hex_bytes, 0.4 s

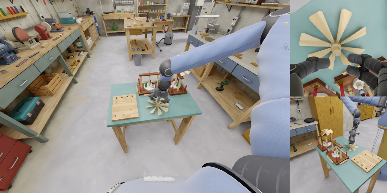R 108 626 571, -3 95 32, -92 -16 37, 36, tips 0 -30 159, 15 28 160, -15 29 160. Base. Camera 698, 0 71 70, 100 0 0

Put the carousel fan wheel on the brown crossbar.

8217ED8717F98017F3C3B800800800800800800800800800800800800
